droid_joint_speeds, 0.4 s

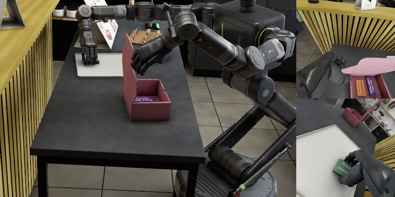R joints 90 51 -76 42 118 -89 -88, 580 -432 818, 0 0 -100, 21 98 0, 46, tips 16 15 124, 21 76 125, 4 76 125, -13 75 122, -27 73 109. L joints 98 24 -39 46 76 -89 26, 688 184 1045, -21 -57 -80, -98 10 18, 26, tips 15 -26 124, 21 -67 125, 4 -68 125, -12 -68 122, -27 -71 110. Torso joints 181. Base. Camera 1488 1409 1614, -51 -75 -43, -84 53 7

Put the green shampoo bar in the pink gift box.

[0.03, 0.11, 0.03, 0.32, -0.02, 0.05, 0.26, 0.68, 0.000, 0.003, 0.000, -0.002, -0.002, -0.001, 0.000, -0.004, -0.001, 0.000, 0.000, 0.000, 0.000, 0.000, 0.000, 0.00, 0.00, 0.00, 0.01, 0.00, 0.00, 0.00, 0.72, 0.000, 0.000, 0.000, 0.000, 0.000, 0.000, 0.000, 0.000, 0.000, 0.000, 0.000, 0.000, 0.000, 0.000, 0.000, 0.000, 0.000, 0.000, 0.000]
